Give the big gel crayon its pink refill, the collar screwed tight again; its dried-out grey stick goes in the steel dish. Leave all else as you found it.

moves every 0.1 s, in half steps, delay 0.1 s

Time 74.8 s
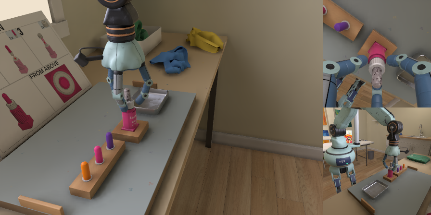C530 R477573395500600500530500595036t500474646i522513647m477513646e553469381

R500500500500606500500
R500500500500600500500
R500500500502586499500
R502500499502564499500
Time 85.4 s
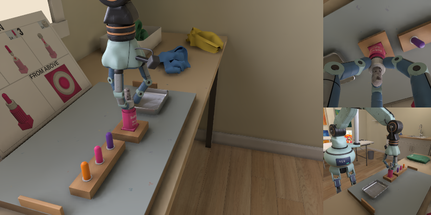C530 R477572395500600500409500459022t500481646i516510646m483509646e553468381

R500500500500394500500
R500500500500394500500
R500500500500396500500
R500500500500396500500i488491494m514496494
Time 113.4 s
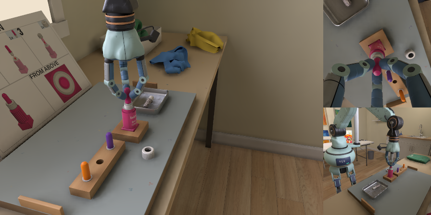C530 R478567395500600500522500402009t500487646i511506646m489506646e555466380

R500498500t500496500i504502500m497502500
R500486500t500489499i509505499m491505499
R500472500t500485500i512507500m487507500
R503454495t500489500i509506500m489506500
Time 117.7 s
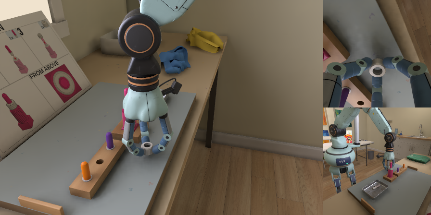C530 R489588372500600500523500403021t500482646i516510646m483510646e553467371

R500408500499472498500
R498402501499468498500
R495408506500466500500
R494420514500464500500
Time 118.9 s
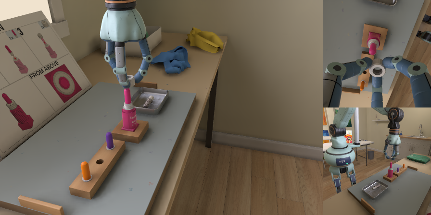C530 R479557392501600500583499444021t500482646i516510646m483510646e559461378

R491508513
R499504503501498502500
hold
hold
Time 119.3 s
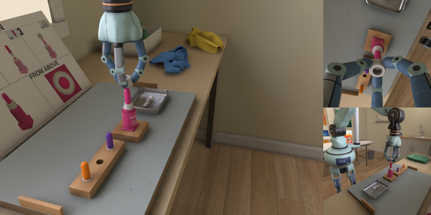C530 R477558395500600500586500448021t500482646i516510646m483510646e557463380

R500510500
R501520502
R501526502
R500528500
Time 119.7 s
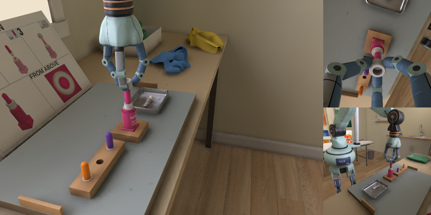C530 R477561395500600500585500448021t500482646i516510646m483510646e556464380

R500530500
R500532500
R500530500
R500528500
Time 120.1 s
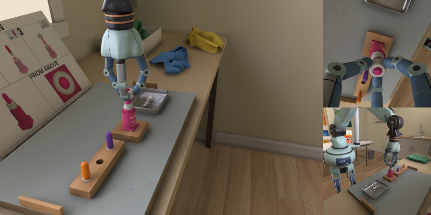C530 R477567395500600500585500448021t500482646i516510646m483510646e555466381

R500524500
R500518500500502500500
R500510500500514500500
R500504500500528500500
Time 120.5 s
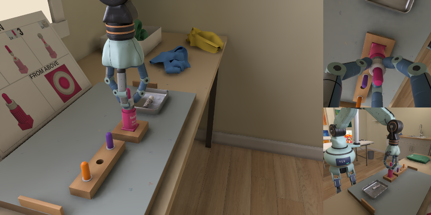C530 R477572395500600500584500446021t500482646i516510646m483510646e553469381

R500502500500544500500
R500502500500562500500
R500502500500580500500
R500502500500596500500
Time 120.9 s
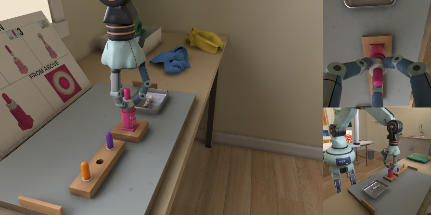C530 R477572395500600500558500419021t500483646i517509646m484510646e553469381

R500502500500602500500
R500502500500602500500
R499502498499604498500i486493493m512491494
R499502498499606498500
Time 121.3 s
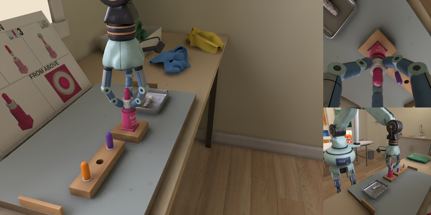C530 R477572395499600500487500401021t500482646i517509646m484510646e553468381

R500502500500604500500
R500502500502602499500
R500502500500604500500
R497502499500604500500
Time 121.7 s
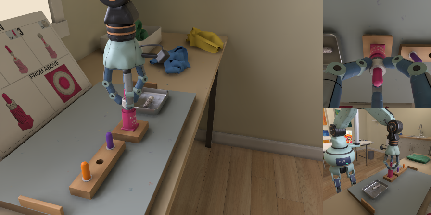C530 R477572395500600500421500438021t500482646i517510646m483510646e553468381

R498502501500602500500
R500502500500602500500
R500502500500602500500
R500502500500602500500
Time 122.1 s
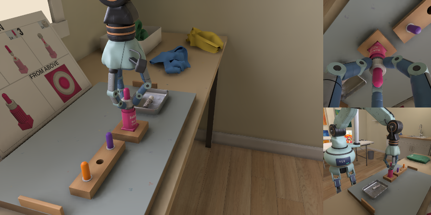C530 R477572395500600500401500511021t500482646i517510646m483510646e553468381

R500502500500604500500
R500502500500604500500
R500502500500604500500
R500502500500604500500
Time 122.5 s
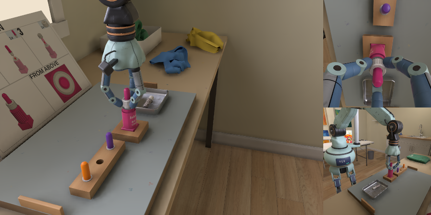C530 R477572395500600500436500577021t500482646i517510646m483510646e553469381

R500502500500602500500
R498502501500604500500
R501502502500604500500
R501502502502604499500
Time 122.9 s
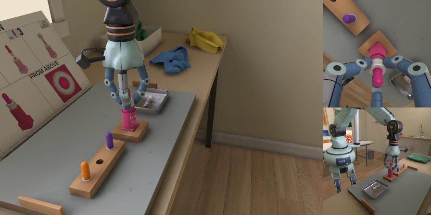C530 R477572394500600500508500600021t500482646i516510646m483509646e553469381

R500502500502602499500
R500502500500604500500
R500502500500604500500
R500502500500600500500
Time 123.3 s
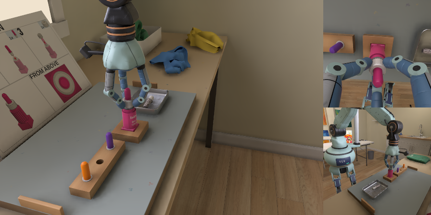C530 R477572395500600500575500566021t500482646i516510646m483509646e553469381

R500502500500584500500
R500502500500564500500
R500502500502536499500
hold
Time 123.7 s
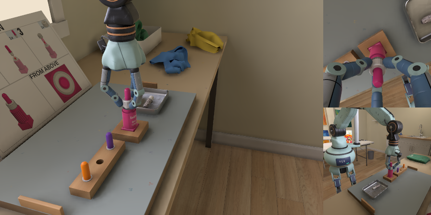C530 R477572395499600500599501516021t500482646i516510646m483509646e553468381

hold
hold
Rt500506498i493496497m507496497
R502502499499492498500t500501500i499500500m501500500
R502500499497470499500t500498500i502501500m498501500
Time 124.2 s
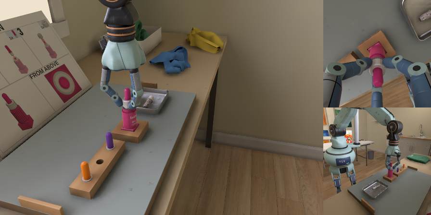C530 R477572395500600500599500514022t500482647i517510646m483510646e553469381

R500502500498444501500t500496500i504502500m496502500
R500502500500418500500t500493500i505503500m495503500
R500500500500402500500t500493499i505503500m495503500
R500498500500396500500t500496499i503501500m498502500
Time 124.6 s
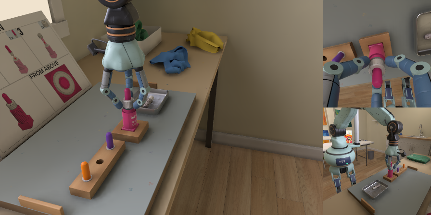C530 R478573395500600500582500557032t500476647i521512646m479512646e553469381

R500500500500394500500t500499500i501500500
R500500500498396501500
R500500500498396501500
R500498500498394501500
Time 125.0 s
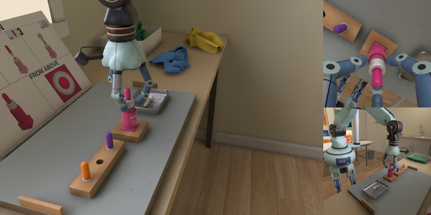C530 R478573395500600500518500598036t500474647i523513646m477513646e553469381

R500500500500394500500
R498500501500396500500
R500500500500396500500
R500500500498394501500
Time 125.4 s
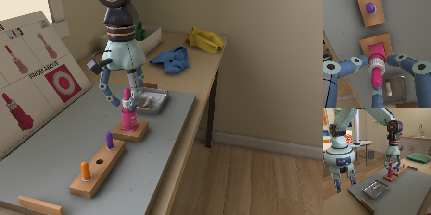C530 R477572395500600500443500582036t500474647i523513646m477513646e553469381

R500500500498394501500
R500500500500394500500
R500500500500394500500
R500500500500394500500
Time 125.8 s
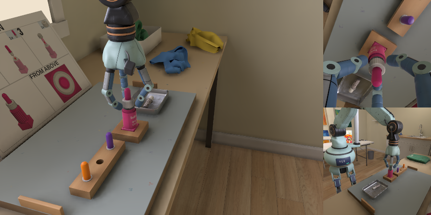C530 R477572395500600500401500517036t500474647i523513646m477513646e553469381

R500500500500396500500
R500498500500398500500
R500498500500396500500
R500500500500396500500
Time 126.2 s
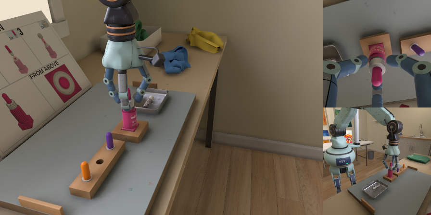C530 R477572395500600500418500442036t500474647i523513646m477513646e553468381

R500500500500396500500
R500500500500394500500
R500500500500398500500
R500500500500414500500
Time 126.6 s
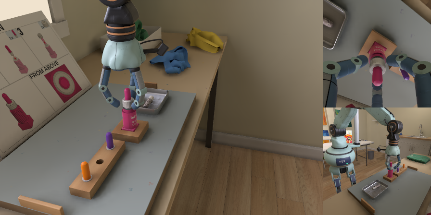C530 R477572395500600500483500401036t500474647i523513646m477513646e553468381

R500500500500436500500
R500500500500464500500
hold
hold
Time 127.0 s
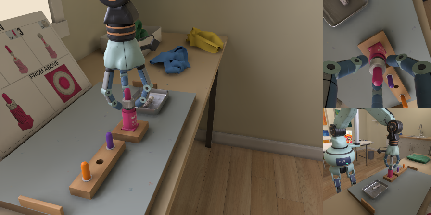C530 R477572395500600500523500403036t500474647i523513646m477513646e553468381

Rt500505500i496498500m504498500
R500500500500502500500
R500500500500504500500t500505500i496498500m504498500
R500500500500508500500t500505500i496498500m504497500
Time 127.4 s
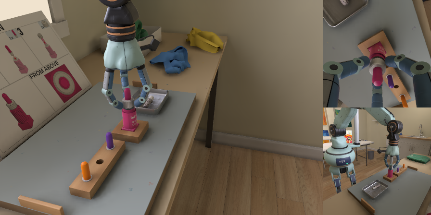C530 R477572395500600500522500402029t500478647i520511646m480512646e553468381

R500500500500524500500t500505500i496498500m504497500
R499500498500544500500t500505500i496498500
R499500498500572500500t500502499i497499499m502499499
R500502500500594500500t500506497i493496496m507496496
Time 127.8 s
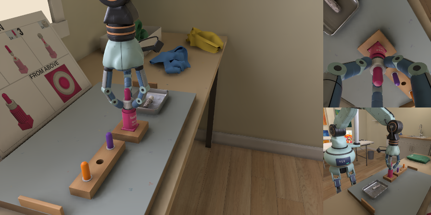C530 R477572395500600500497500400024t500481648i518510647m483510647e553468381

R500502500500602500500t500509495i488493494m511493494
R500500500500606500500t500510495i487493493m512492494
R500500500500608500500
R500500500500608500500
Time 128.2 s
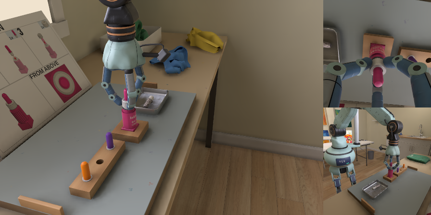C530 R477572395500600500428500430022t500482646i517510646m484510646e553468381

R500500500500606500500
R500500500500606500500i488493494
R500500500500608500500
R500500500500608500500
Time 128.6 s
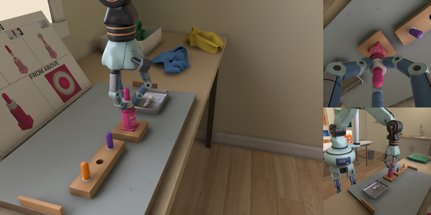C530 R477572395500600500400500502022t500482646i517510646m484510646e553468381

R500500500500606500500
R500500500500604500500
R500500500500606500500
R500500500500606500500
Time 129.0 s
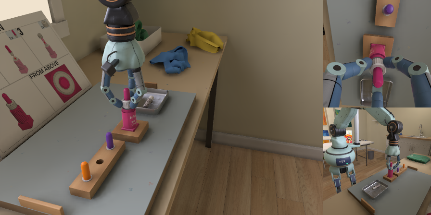C530 R477572395500600500432500573022t500482646i517510646m484510646e553469381

R500500500500606500500
R500500500500606500500
R500500500502606499500
R500500500502606499500
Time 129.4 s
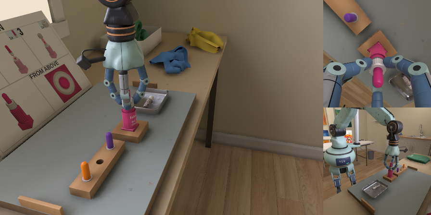C530 R477573395500600500504500600022t500482646i517510646m484510646e553469381

R500500500500606500500
R500500500500606500500
R500500500500606500500
R500500500500602500500
